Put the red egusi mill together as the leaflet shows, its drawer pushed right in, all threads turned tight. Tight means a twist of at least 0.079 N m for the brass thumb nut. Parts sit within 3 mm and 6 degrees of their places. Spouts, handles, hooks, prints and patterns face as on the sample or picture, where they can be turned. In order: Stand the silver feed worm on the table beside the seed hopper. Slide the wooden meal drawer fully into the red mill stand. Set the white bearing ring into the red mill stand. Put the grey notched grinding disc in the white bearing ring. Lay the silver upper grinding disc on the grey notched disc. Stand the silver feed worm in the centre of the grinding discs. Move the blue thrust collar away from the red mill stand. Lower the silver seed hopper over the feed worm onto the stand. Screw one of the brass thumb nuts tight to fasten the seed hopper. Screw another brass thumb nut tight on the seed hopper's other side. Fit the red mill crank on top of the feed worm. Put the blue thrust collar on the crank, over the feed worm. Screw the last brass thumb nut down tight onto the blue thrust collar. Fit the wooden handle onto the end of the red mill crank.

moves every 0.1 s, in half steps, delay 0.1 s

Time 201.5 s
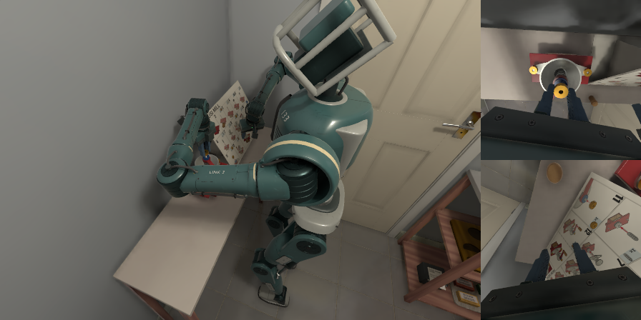C544 R510676473488593535405499469047e553602515 L464661423501600501553499585026e458615348

L500510500
L500504500
hold
hold
L500506500500500500510
L500506500500500500504
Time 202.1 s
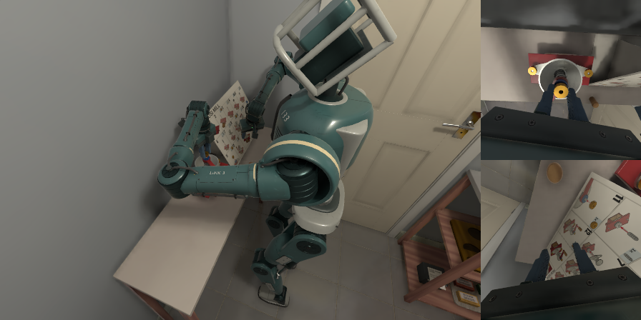C544 R510676473488593535405499469047e553602515 L464663423501600501553499585026e458616348

L494504501
L482500502
L491498496
L517498484
L528500481
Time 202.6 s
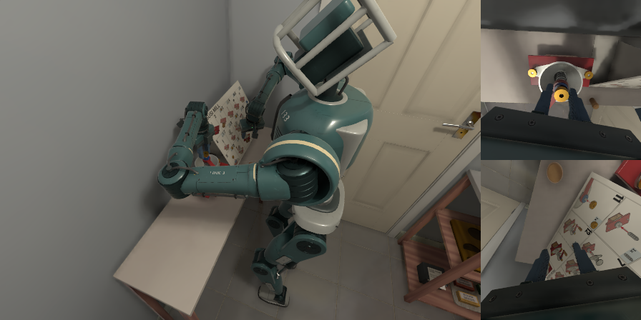C544 R510676473488593535405499469047e553602515 L463663423501600501553499585031e458616348

L523500494
L501500512
L476500526
L466500521
L478500503500500500500
